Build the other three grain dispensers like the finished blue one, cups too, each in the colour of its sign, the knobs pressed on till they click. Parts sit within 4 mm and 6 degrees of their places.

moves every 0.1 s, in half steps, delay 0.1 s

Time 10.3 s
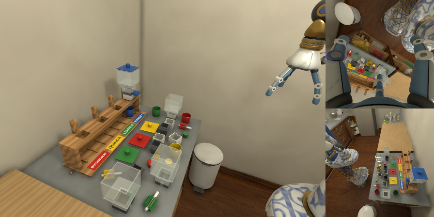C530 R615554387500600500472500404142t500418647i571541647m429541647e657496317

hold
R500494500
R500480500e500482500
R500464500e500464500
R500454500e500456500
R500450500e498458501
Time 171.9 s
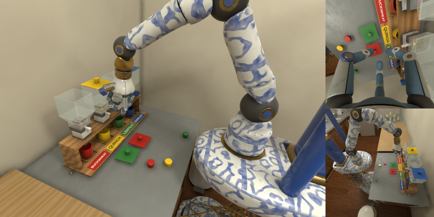C530 R463594396489599506458490590032t500476646i521512646m479512646e538490372

R516606485501490507500
R515606486501490507500
R513604487499492506500t500499500m499501500
R511596491
R511582494
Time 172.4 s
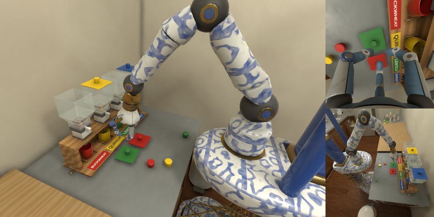C530 R467623392484599505452488587033t500476646i521512646m479512646e528498374

R508560494
R505538496
R503518498
hold
hold
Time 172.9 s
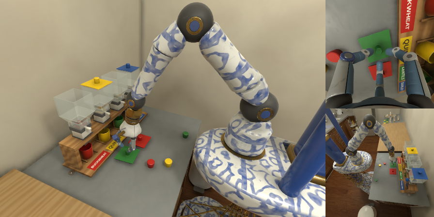C530 R468636391483599504452488587034t500475646i521512646m478513646e521505375

hold
hold
R500510503
R498520504
R497530502
R500534500t500502500i498499500m502499500
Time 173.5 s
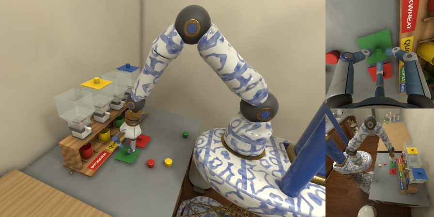C530 R468638391483599504452488587034t500475646i521512646m478513646e520506376

R502526499t500508500i493496500m507496500
R500516500t500504500i497499500m503498500
Rt500508497i489494495m511494495
Rt500502500i498499500m501499500
Ri502501501
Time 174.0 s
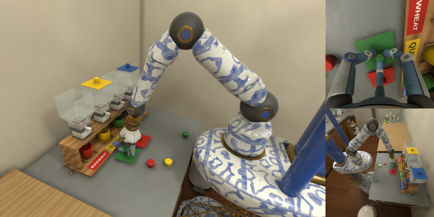C530 R468644391483599504452488587019t500482645i515509645m485509645e516511377

Rt500510496i488493494m512493494
Rt500521488i474484481m526485482
R500498500t500527482i466480471m533481472
R500490500i468481473m532481473
R500478500i469482474
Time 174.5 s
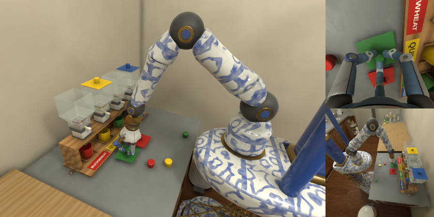C530 R468643391483599504452488587015t500485645i513508644m486508645e516510377

R503462500
R505444504
R510426513
R513410520
R517404525
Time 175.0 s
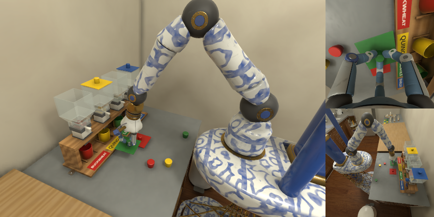C530 R469628393483598504452488587015t500485645i513508644m486508645e524502376

R518402529499502498500
R517402535
R514402537500502497500
R509404538500504497500
R504404538
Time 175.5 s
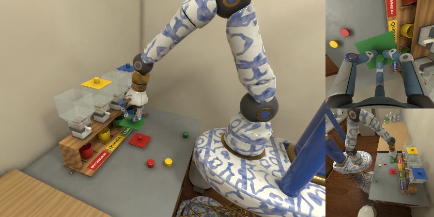C530 R474601402484599504453489587015t500485645i513508644m486508645e541489377

R496404541499504498500
R489404541
R479408544500502497500
R470412546500502497500
R459420549500504497500
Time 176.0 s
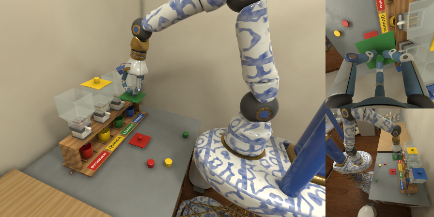C530 R471575414485599504455490589015t500485645i513508644m486508645e550485378

R451426551
R442438555500504500500
R438452560
R446472554500502500500
R457488543
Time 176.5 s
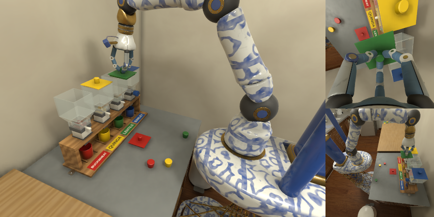C530 R457557429487599504458491590015t500485645i513508644m486508645e538492385

R464496538500502500500
R464500538
R461512545
R464524545
R477526533
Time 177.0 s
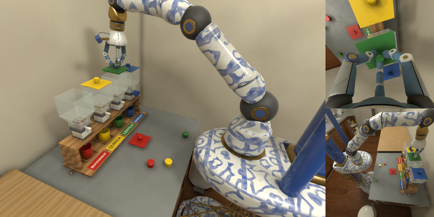C530 R447558440488599504458491591015t500485645i513508644m486508645e525506396

R489522516
R496510505
hold
R500500500
Rt500525484i469482475m531480473
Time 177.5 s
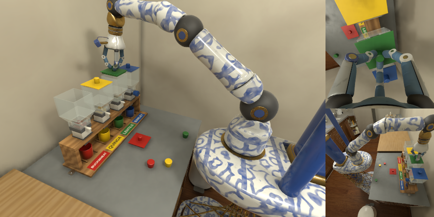C530 R444562444487599504458491591015t500485645i513508644m486508645e521513400

hold
R500504500502504496500
R502508499504506495500
R500510497
R500510497
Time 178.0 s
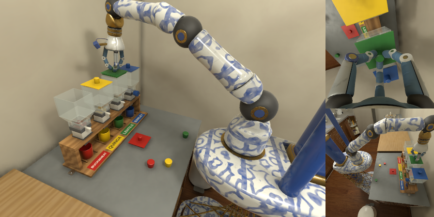C530 R444563444489599506461491591015t500485645i513508644m486508645e520513399

R500510500499500498500
R498510501
R500510500
R502510499
hold
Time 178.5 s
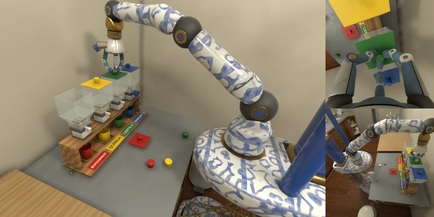C530 R444566443490599505461491592015t500485645i513508644m486508645e520514399

hold
Rt500522487i473484480m528482478
Rt500509495i488493493m513492493
Rt500499500i500500501m500500501
R500502500t500499500i501500500m499500500
R500502500t500499500i501501500m499501500
R500500500t500499499i501501499m499501499
R500488500t500498500i502501500m498501500
R503476498t500498500i502501500m498501500
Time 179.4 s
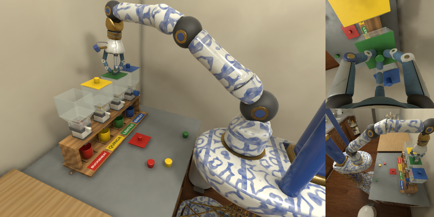C530 R444566443490599505461491592021t500482645i515510645m483510645e520513399

R509466495
R518464491t500497501i503501501m498501501
R530478487t500497501i503501501m498501501
R538496481t500497501i503501501m498501501
R541502478t500497501i502501501m498501501
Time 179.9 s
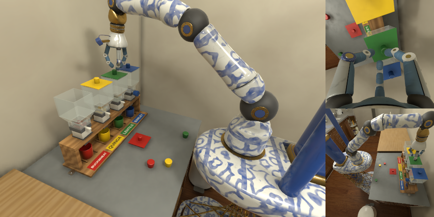C530 R449559441490599505461491591028t500478646i519511646m481511646e524508397

R541506478i502501501
R540516477501500502500
R539524475
R539526475500500503500
R539532475500500503500
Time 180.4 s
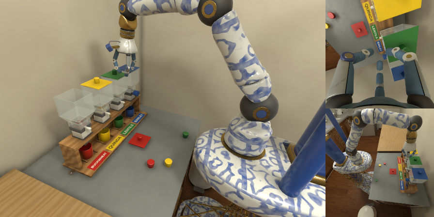C530 R460563434489599506461490591032t500476646i521512647m479512647e535495388

R544554466502498506500
R547576459502498509500
R542588460502498509500
R533598467502498509500
R524602472503498510500
